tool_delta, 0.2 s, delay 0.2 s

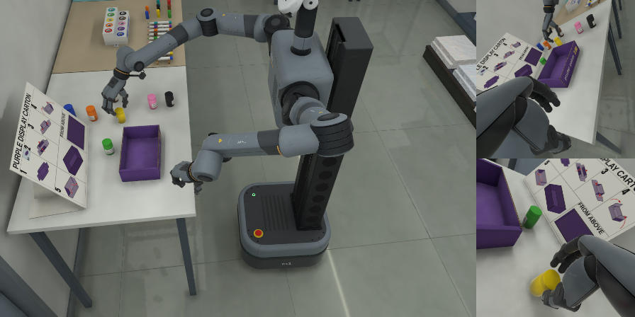R -474 1118 1223, 0 100 1, -68 1 -73, 40, tips 17 18 123, 26 75 125, 6 75 124, -13 40 67. L -140 1038 773, -2 100 1, 77 2 -63, 52, tips 16 -12 124, 27 -81 125, 6 -81 124, -13 -40 66. Base. Camera 1989, 1 76 65, 100 -2 0

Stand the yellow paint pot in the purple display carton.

R500500508500500500487t500506500i500493500m500492500r500500500 L500500500500500500501t500500500i500500500r500500500 B500500500
